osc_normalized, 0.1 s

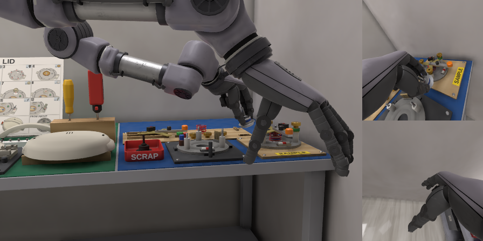R 622 -8 113, 0 0 -100, 100 0 0, 96, tips 15 -12 123, 26 105 124, 5 106 125, -16 106 122, -40 102 103. L 492 456 92, 31 17 -94, -23 -94 -25, 21, tips 15 -28 124, 22 -64 126, 5 -63 125, -12 -41 58, -27 -38 54. Base. Camera 627 -523 253, -30 94 -17, 95 30 -1

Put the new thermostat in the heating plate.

[0.000, 0.000, 0.000, 0.000, 0.000, 0.000, -1.00, 0.000, 0.000, 0.000, 0.000, 0.000, 0.000, 0.000, 0.000, 0.000, 0.000, 0.000, 0.000, 0.000, 0.000, 0.000, -0.127, -0.008, 0.010, -0.065, 0.073, 0.112, 0.89, 0.000, -0.006, 0.000, 0.000, 0.009, -0.001, 0.000, 0.009, -0.002, 0.000, 0.000, 0.000, 0.000, 0.000, 0.000, 0.000, 0.000, 0.000]
